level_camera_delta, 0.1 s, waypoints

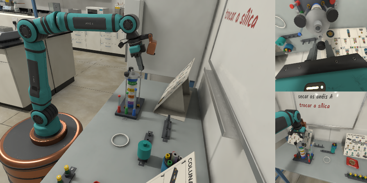R 40 309 835, 31 95 -5, 18 -1 98, 26. Camera 588, 3 49 87, 100 -7 0

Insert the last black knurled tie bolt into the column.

R500518499499500500492
